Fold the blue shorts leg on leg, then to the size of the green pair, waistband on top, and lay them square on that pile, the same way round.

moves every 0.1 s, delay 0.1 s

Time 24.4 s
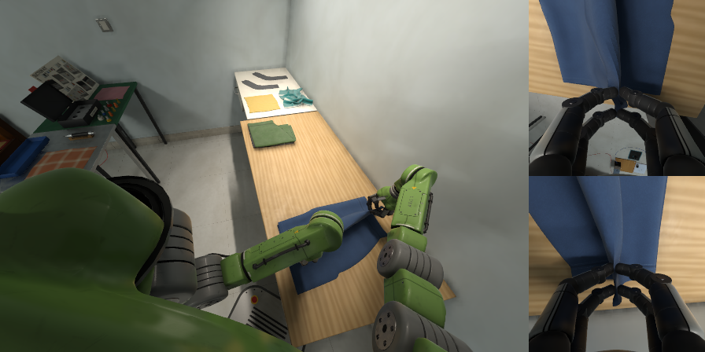C551 R622675342496600509476490597000t518491644i518505642m482507643r482491644e583613271 L533664295495599509531510405000t518510645i518494643m482493644r482508644e465617264

R501508490504497500500 L502513488506500501500
R501510487505496499500 L502517486507500501500
R502510486506495499500 L502519485508500501500
R501512486506495500500 L503519485509500501500
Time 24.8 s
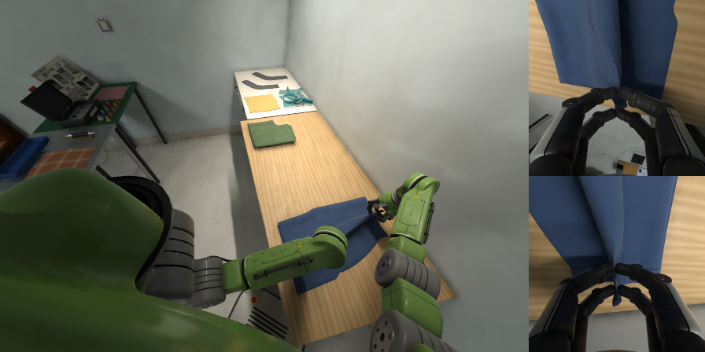C551 R623678339495599513473486595000t518491644i518505642m482507643r482491644e582618265 L534669292494599516530517406000t518510645i518494643m482493644r482508644e464620263

R502511487506496500500 L503519485509500501500
R502512487506496499500 L503520485508501500500
R502512486506495499500 L502520484508501500500
R501512486505495500500 L502519484508500501500
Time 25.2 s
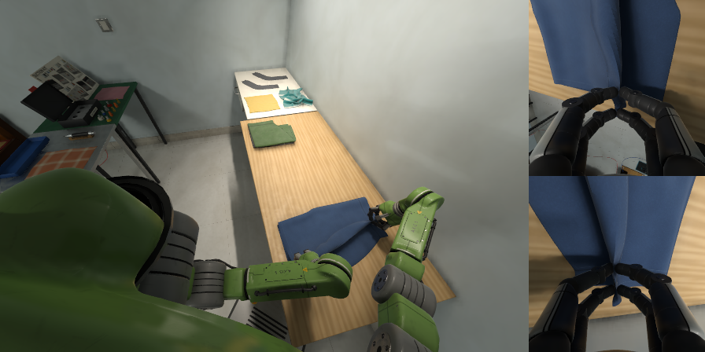C551 R624684333495597523466477591000t518491644i518505642m482507643r482491644e580625258 L536679285492595530530531410000t518510645i518494643m482493644r482508644e464623263

R502511487505496500500 L503519484508500501500
R502511488505496500500 L503518486507500500500
R501509489505496499500 L501516488507500500500i500528483
R500507491504497499500i500474485 L501511490505500500500
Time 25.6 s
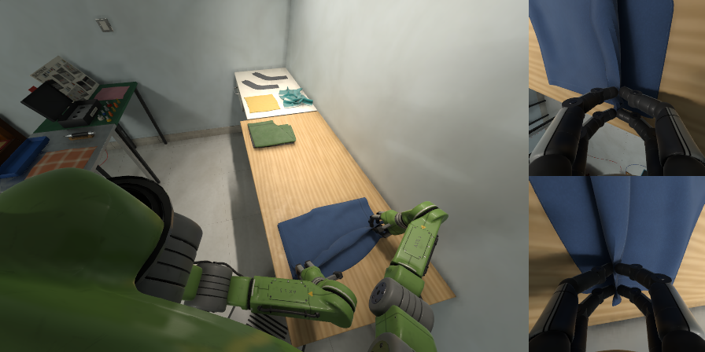C551 R625689328493595529460470587000t518491644i518505642m482507643r482491644e578629252 L537687280491591541529542414000t518510645i518494643m482493644r482507644e467625262

R500505494503498500500r500530482 L501507493503500500500
R500502497 L499504496
L499501498501501500500
Rt500521489m500472483
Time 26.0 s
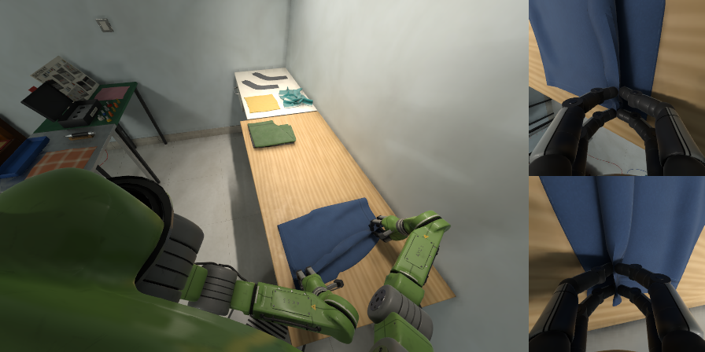C551 R626691326493594533457467584000t518490644i518504642m482507643r482491644e577631249 L538691277490588546529546416000t518510645i518494643m482493644r482507644e469626262

L499499500500500500500
hold
Ri500474484
Rt500521488
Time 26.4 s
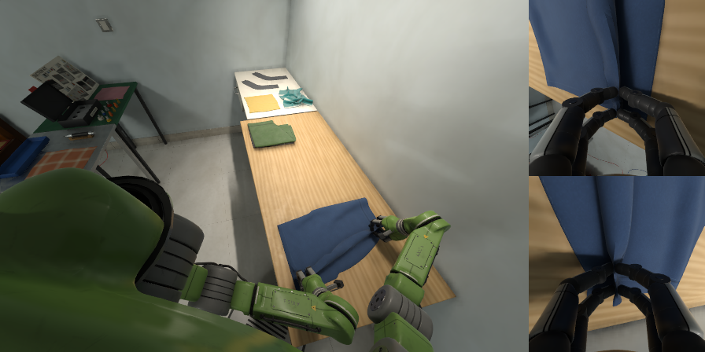C551 R626691326493594533457467584000t518491645i518505643m482507643r482491644e577631249 L538691277490588546529547416000t518510645i518494643m482493644r482507644e469626262

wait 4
Re499504499
Re499506499
hold
Lt500478488
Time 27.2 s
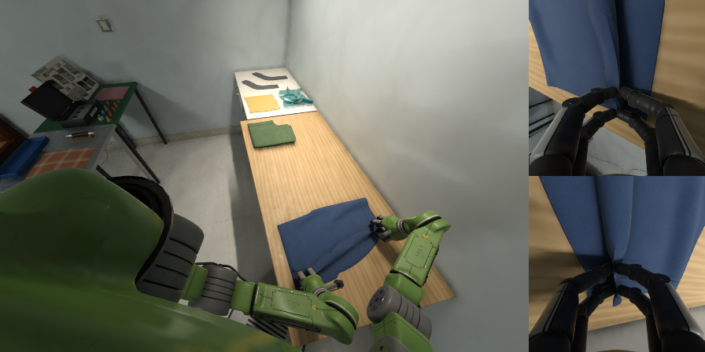C551 R626691326493594533457467584000t518491645i518505643m482507643r482491644e577632248 L538691277490588546529547416000t518510645i518494643m482493644r482507644e469626262

Lr500475484
Rt500519490i500477487m500474486r500528485 Lt500481490i500524486m500522486r500478487
R499499498t500517491i500479488m500476487r500526486 L499500499t500483492i500521489m500519489r500481490
Rt500516492i500480489m500478488r500524487 L499500498t500484493i500520490m500518490r500483491
R499499498t500510496i500489495m500487494r500515493 L499500497499500500500t500491496i500511495m500510495r500491496
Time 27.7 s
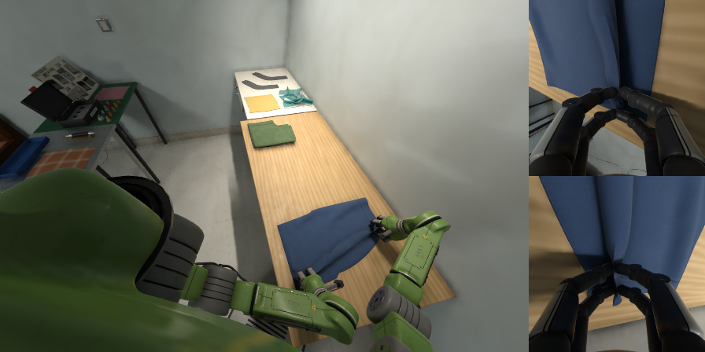C551 R626691326493594533457467584000t518491645i518505643m482507644r482491645e577632248 L538691277490588546529547416000t518510645i518494643m482495644r482505643e469626261

R499499497500500499500t500498500i500505502m500502501r500500499 L499499497t500502500i500497501m500495501r500505501
R499498497t500493502i500512504m500510503r500493502 L499499497t500507501i500490503m500489503r500511503
R500497497t500492502i500513504m500511503r500491502 L499498497t500507501i500489503
R500497497t500491501i500512502m500512502r500489502 L500498497t500509501i500489502m500489502r500511502
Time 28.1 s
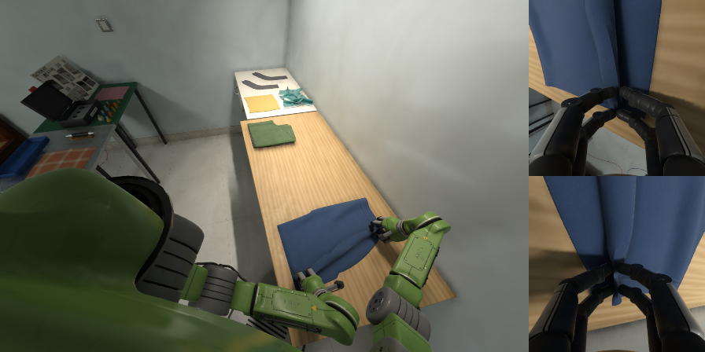C551 R626691325493594533457467584005t518488646i518509645m482510645r482489645e577633248 L538691276490589545529546416005t518512646i518491645m482491645r482509644e469626261

R500498496t500497500i500505500m500505500r500495501 L500498496t500504501i500495501m500495501r500505501
R500498494499500500500t500495500i500506500m500506500r500495500 L501499494499500499500t500506500i500494500m500493500r500507500
R500498493498500500500t500497500i500503500m500503500 L501498493498500499500t500503500i500496500m500496500r500504500
R501498491497500499500t500495500i500506500m500505500r500495500 L500498492497500499500t500505500i500494500m500494500r500506500
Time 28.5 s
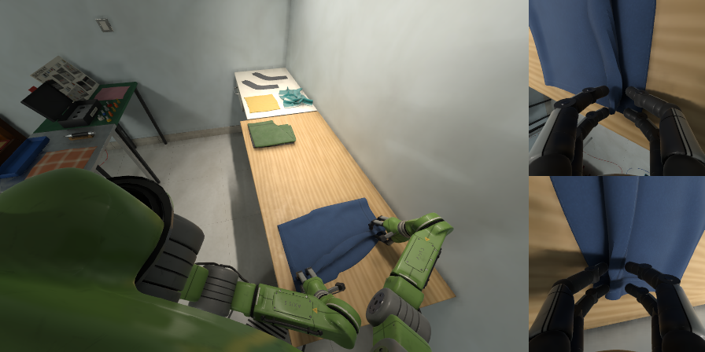C551 R626691323493594533457468584024t518480647i518520647m482520647r482480647e577633247 L538690275490589545529545416024t518520647i518480647m482481647r482519646e469626261

R501497490497500499500i500503500m500503500r500497500 L500497491495500499500t500503500i500497500m500497500r500503500
R501495490496500499500t500495500i500505500m500505500r500495500 L501495490494500499500t500505500i500495500m500495500r500506500
R501493491496500499500t500497500m500503500 L502493490493500498500t500503500r500504500
R501492491495500499500t500495500i500505500m500505500r500494500 L501493490493500498500t500505500i500495500m500494500r500506500
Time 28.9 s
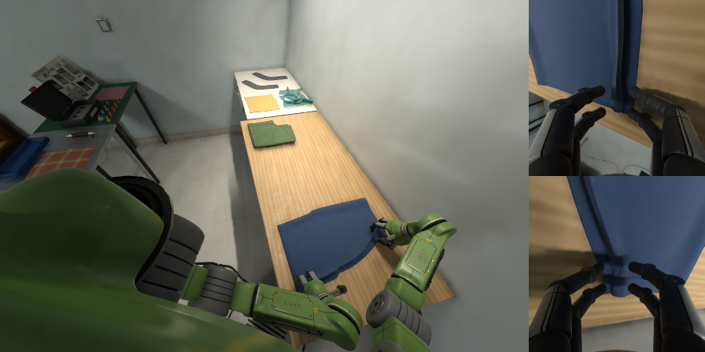C551 R627690319494596529457472586035t518474647i518525647m482525647r482475647e576633246 L539689271492592539529540413035t518526647i518475647m482475647r482525646e469625261

R501491491495500499500t500497500m500503500r500497500 L501492491493499499500t500503500m500496500r500503500
R500489493495500499500t500495500i500505500m500505500r500495500 L501490493493499499500t500505500i500495500m500495500r500505500
R500489494495500499500m500504500 L500489495493500499500
R500489496495500499500 L499489497494500499500
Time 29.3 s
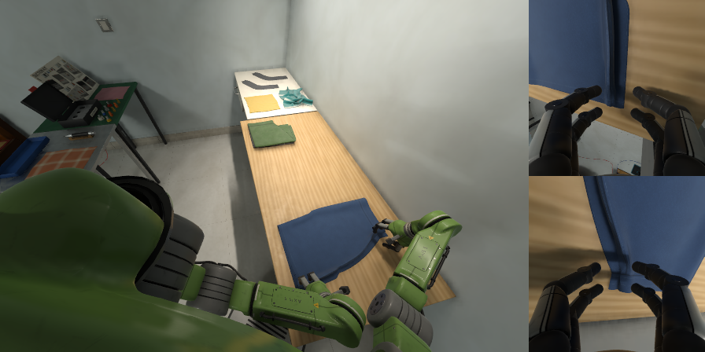C551 R628686316496597522456478587045t518469647i518530647m482530647r482470647e577631247 L540686267493595529531530410045t518531647i518470647m482470647r482530647e468624262

R499492498496500499500 L499492498496500499500
L499496499498500499500
R499498500499500500500
hold
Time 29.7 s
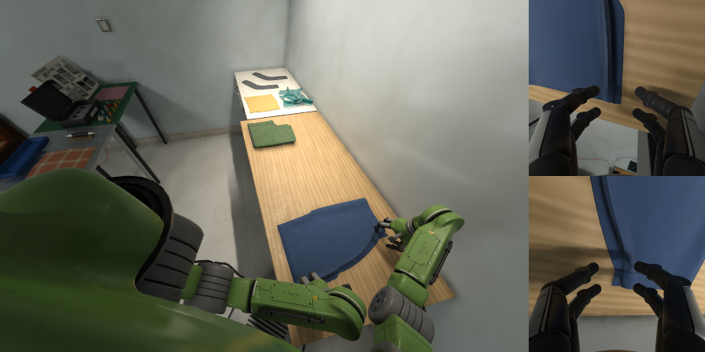C551 R628683315497598517456483588049t518467647i518532647m482533647r482467647e577630248 L540683266495597524531524408049t518533647i518468647m482468647r482533646e467622262

R499499499
R498499499500499500500t500496500i500504500m500504500r500496500 L500499501500501500500t500504500i500496500m500496500r500504500
R496498498500498500500t500490500i500510500m500510500r500490500 L500499504499502500500t500510500i500490500m500490500r500510500
R494498497500496499500i500510500 L500498507499504501500m500490500
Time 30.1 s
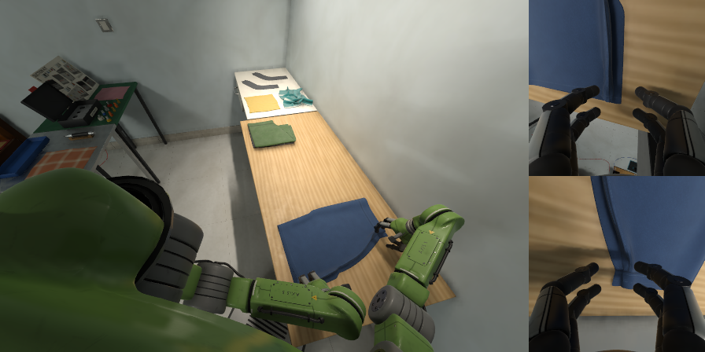C551 R628683314497599517456483588049t518467647i518533647m482533647r482467647e577630248 L540683266495597523531524408050t518533647i518467647m482467647r482533646e467622262

R491497496499495499500 L500497511499506501500
R490496496499493499500 L502496514499508501500e500504501
R488495495499492499500 L502496517498509501500e501505502
R486496494499490499500r500499500 L503496520497511501500e502504502
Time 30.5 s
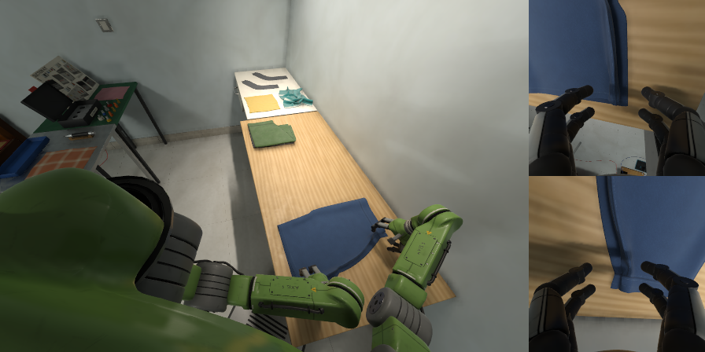C551 R625682313497599516449485585069t518457647i518543647m482542647r482458647e575630247 L541681271496597522522522405068t518543647i518458647m482457647r482542647e467623263

R484495494499488498500 L505495524497513501500e503503502
R482496493499487498500 L505496526497514502500e506504503
R480496492498487498500 L506496528497515502500
R480496492498486498500 L506496529497516502500
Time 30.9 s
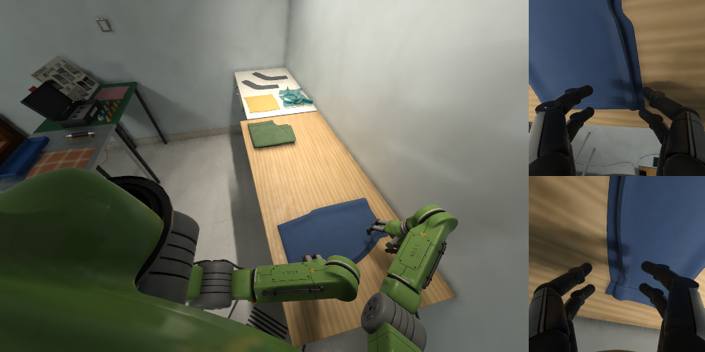C551 R619681311497599514436487576069t518457647i518543647m482542647r482457647e571631244 L543680280497598518505518402069t518543647i518458647m482457647r482542646e469625263

R480497492498485498500 L507496529497517502500
R480497492498485498500 L507497529497517502500
R480498493498486498500 L508497529497517502500
R479498493498486498500 L508498529497517502500
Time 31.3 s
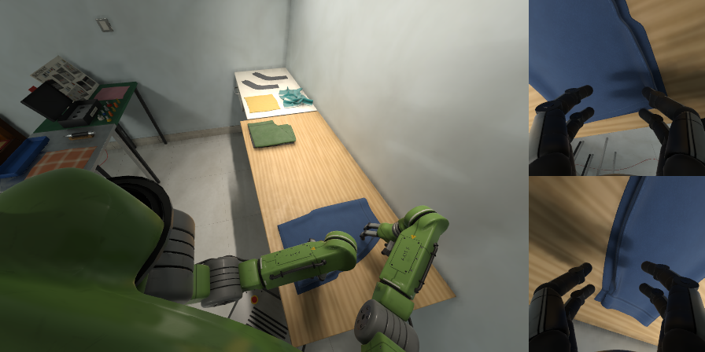C551 R611679307497599511421491561069t518457647i518543647m482542647r482457647e566632241 L546679292498599513481513403069t518543647i518458647m482457647r482542646e474625266

R480499493499485499500 L508499529498517501500
R480499493499485499500 L509499528498517501500
R479500493498486499500 L509500528498518501500
R479500493498486499500 L509501528498519500500
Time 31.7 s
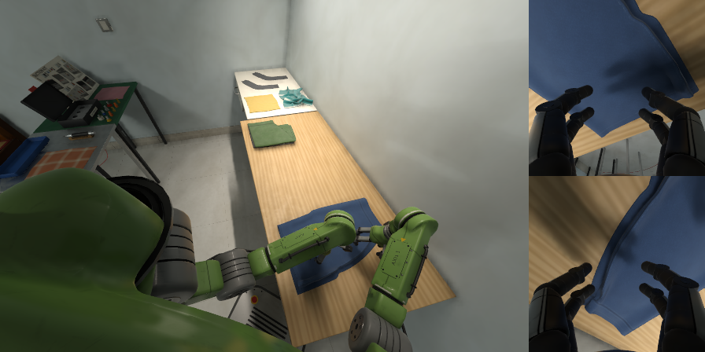C551 R604679305498600509411494545069t518457647i518543647m482542647r482457647e562633237 L550679303498599510460508409069t518543647i518458647m482457647r482542646e481625271

R480501493498486499500 L510501528498520500500
R480502494498486499500 L511502527498520500500
R480503494498486499500 L511502527498520500500
R480504494498486500500 L511503527499520500500
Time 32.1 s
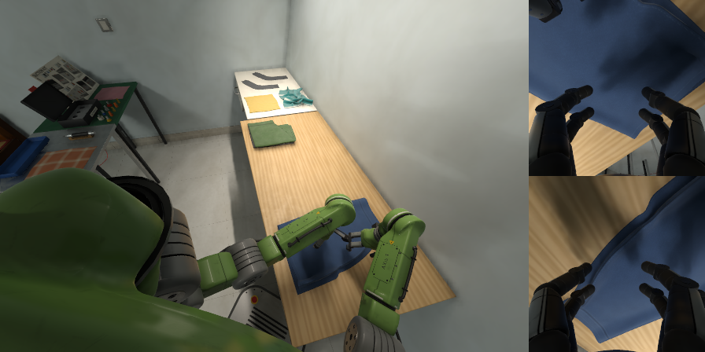C551 R596679302498600506404497527069t518457647i518543647m482542647r482457647e558633233 L554679315499600507436504423069t518543647i518458647m482457647r482543646e488625277

R479504493498486500500 L511504527499520500500
R480504494499486499500 L512505526498519500500
R480505494499486499500 L512505526498518500500
R482505495498487499500 L511504524499517500500
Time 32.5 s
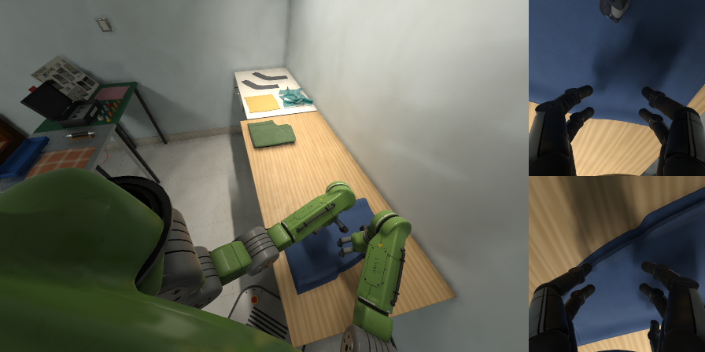C551 R586681299499600503400499504069t518457647i518543647m482542647r482457647e554633229 L560682328500600503415501447069t518543647i518458647m482457647r482543646e495623284

R484505495498489500500 L510504520499516499500
R485504496499490500500 L508504517499514499500
R487504496499492500500 L507504515499511500500
R490503497499494500500 L506503512500509500500
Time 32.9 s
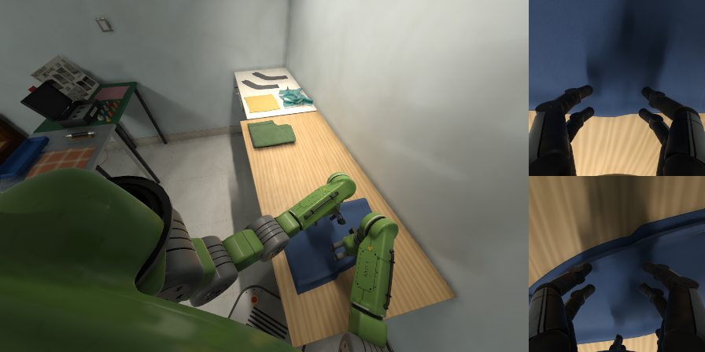C551 R581683298499600501401499488069t518457647i518543647m482542647r482457647e552633226 L564684336500600501406500466069t518543647i518458647m482457647r482543646e502620292

R493502497500495500500 L504502509500507500500
R494501498500496500500 L502501505500505499500
L501500502
hold
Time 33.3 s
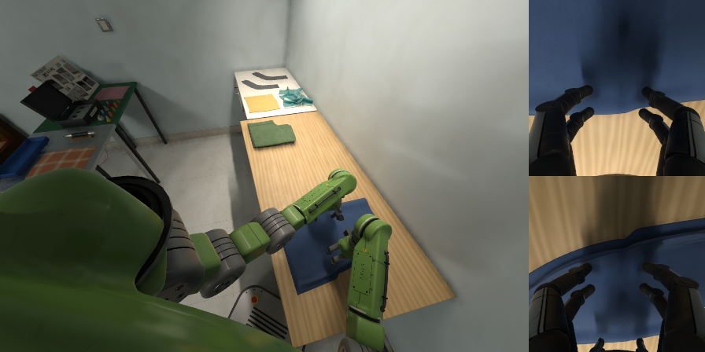C551 R577685296500600500402500479069t518457647i518543647m482542647r482457647e551633224 L567685341500600500402500479069t518543647i518458647m482457647r482543646e505618295

hold
R500503500 L499502499
R500506500 L499505499
R499509500 L499508499
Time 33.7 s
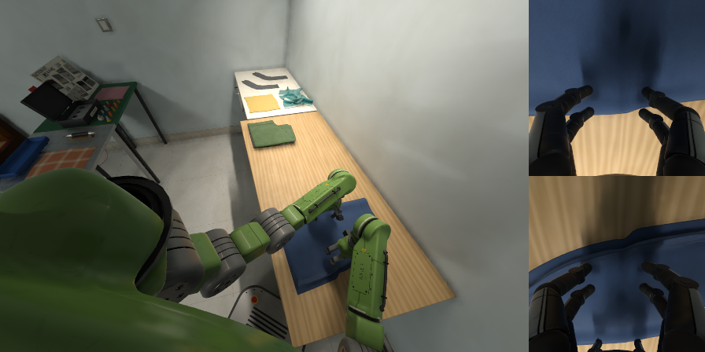C551 R577685297500600500402500479069t518457647i518543647m482542647r482457647e551634225 L567686341500600500402500479069t518543647i518458647m482457647r482543646e505618295

R499510500 L500510499
R500512500501501499500 L499511499
R500511500 L499511499
R499509500 L499508499
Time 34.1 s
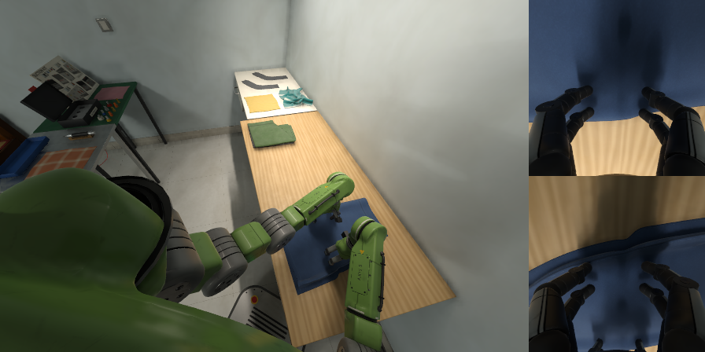C551 R577691297500600500402500479069t518457647i518543647m482542647r482457647e551635224 L567691341500600500402500479069t518543647i518458647m482457647r482543646e506619295

R500507500 L500506499
L499503499
R499501500 L499501499
hold
